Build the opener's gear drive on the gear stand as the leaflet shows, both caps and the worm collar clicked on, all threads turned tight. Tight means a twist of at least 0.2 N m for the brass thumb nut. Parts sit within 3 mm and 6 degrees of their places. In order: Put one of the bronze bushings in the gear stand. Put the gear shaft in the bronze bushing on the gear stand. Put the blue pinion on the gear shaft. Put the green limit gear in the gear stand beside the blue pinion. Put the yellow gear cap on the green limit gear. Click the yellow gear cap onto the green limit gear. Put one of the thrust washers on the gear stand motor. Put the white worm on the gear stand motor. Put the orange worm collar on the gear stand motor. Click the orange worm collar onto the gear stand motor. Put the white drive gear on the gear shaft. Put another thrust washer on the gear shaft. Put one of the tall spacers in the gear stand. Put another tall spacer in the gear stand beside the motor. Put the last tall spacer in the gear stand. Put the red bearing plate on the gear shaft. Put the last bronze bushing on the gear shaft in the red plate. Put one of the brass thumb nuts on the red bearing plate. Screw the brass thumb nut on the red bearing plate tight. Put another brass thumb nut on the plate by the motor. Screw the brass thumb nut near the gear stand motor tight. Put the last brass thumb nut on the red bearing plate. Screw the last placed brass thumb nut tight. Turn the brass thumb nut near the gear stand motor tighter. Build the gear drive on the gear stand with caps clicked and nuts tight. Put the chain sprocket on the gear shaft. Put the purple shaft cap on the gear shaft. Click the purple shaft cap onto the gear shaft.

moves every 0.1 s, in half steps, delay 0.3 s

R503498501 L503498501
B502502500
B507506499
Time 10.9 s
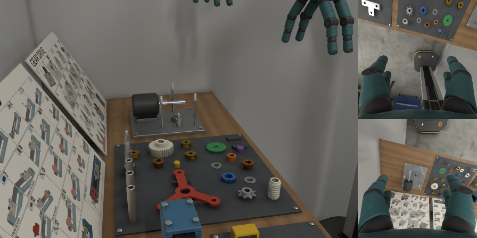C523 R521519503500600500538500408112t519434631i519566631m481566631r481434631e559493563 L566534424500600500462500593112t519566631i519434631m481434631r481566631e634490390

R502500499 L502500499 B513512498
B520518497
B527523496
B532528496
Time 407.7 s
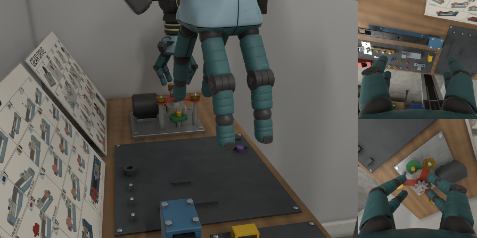C523 R498573488499600501407499536041t518471631i519528631m481529631r481471631e551476525 L508534334500600500470500595112t519566631i519434631m481434631r481566631e573490295

R582550425499454498500
R585552423498454501500
R588552419498458501500
R588552419498466501500
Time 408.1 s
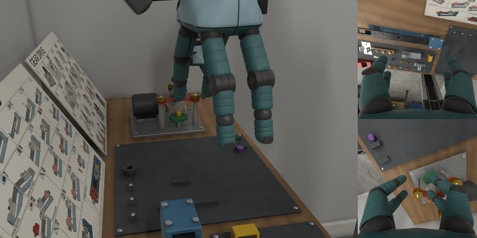C523 R511580475500600501401500510041t518471631i519528631m481529631r481471631e551482524 L508534334500600500470500595112t519566631i519434631m481434631r481566631e573490295

R587550422500476500500
R577546431e499576474
R566540444
R548534460
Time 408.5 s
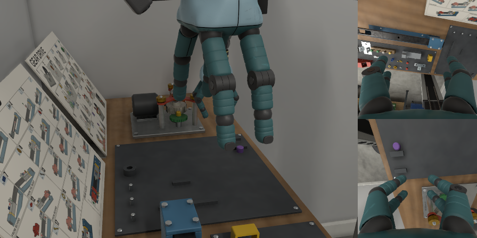C523 R525589462500600501401500487041t518471631i519528631m481529631r481471631e550495521 L508534334500600500470500595112t519566631i519434631m481434631r481566631e573490295

R531530474
R517520489
hold
hold
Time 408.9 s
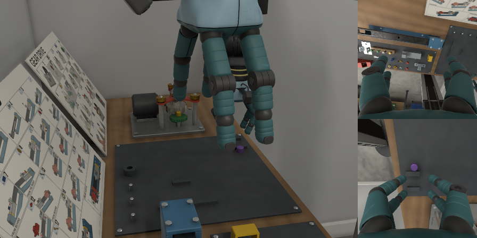C523 R535596453499600501401500483041t518471631i519528631m481529631r481471631e551504517 L508534334500600500470500595112t519566631i519434631m481434631r481566631e573490295

hold
hold
hold
hold
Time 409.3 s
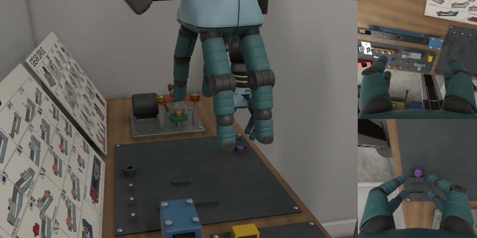C523 R537598452500600501401500483041t518471631i519528631m481529631r481471631e551506517 L508534334500600500470500595112t519566631i519434631m481434631r481566631e573490295

R500500500
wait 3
R500516500t500504500i500495500m500495500r500505500
R500532500
R500538500t500504500m500495500r500505500
R500534500t500504500i500495500m500495500r500505500
R500522500498500501500t500501500i500499500m500499500r500502500
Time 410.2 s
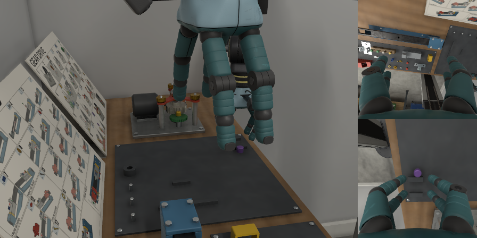C523 R536599452500600501401500483038t518473631i519527631m481527631r481472631e551507516 L508534334500600500470500595112t519566631i519434631m481434631r481566631e573490295

Rt500504499i500493498m500494498r500507498
R503502501t500502500i500499500m500498500r500502500
Rt500503500i500494499m500494499r500506499
Rt500506498i500490497m500489497r500510497
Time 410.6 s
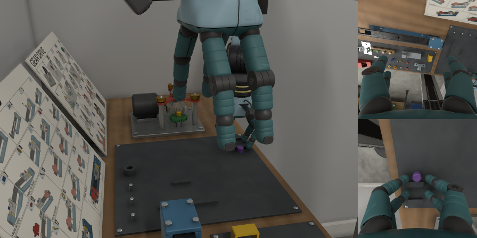C523 R536605452500600500401500483030t518477631i519522631m481523631r481477631e552509515 L508534334500600500470500595112t519566631i519434631m481434631r481566631e573490295

Rt500501500i500498500m500498500r500502500
Rt500505501i500497501r500499501
Ri500497500m500503501r500497501
Ri500497500m500502501r500498501
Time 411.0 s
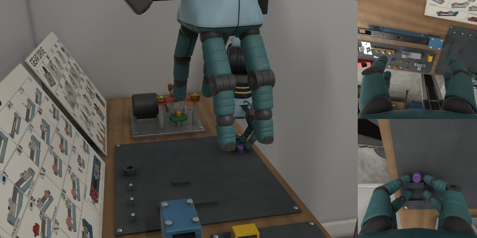C523 R536605452499600500401499483018t518481630i519515629m481515629r481484629e552509515 L508534334500600500470500595112t519566631i519434631m481434631r481566631e573490295

Rt500503500i500497501m500501501
Rt500504500
Rt501504499
Rt501505498
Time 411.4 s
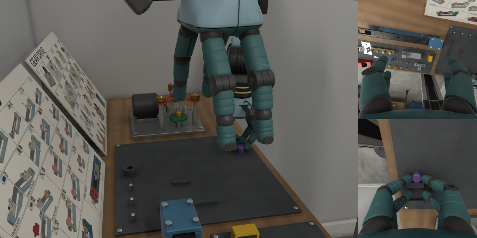C523 R536605452499600500401499483015t518483632i519515630m481517630r481482630e552509515 L508534334500600500470500595112t519566631i519434631m481434631r481566631e573490295

Ri500497500
Rt500504497
hold
hold
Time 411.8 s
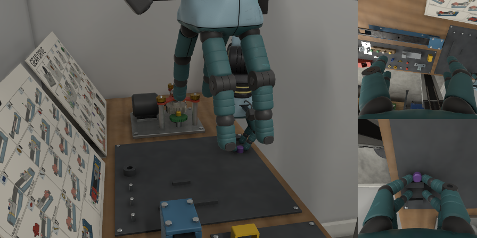C523 R536605452499600500401499483014t519485631i519516632m481518631r481482631e552509515 L508534334500600500470500595112t519566631i519434631m481434631r481566631e573490295

hold
hold
R498482504
R492462513
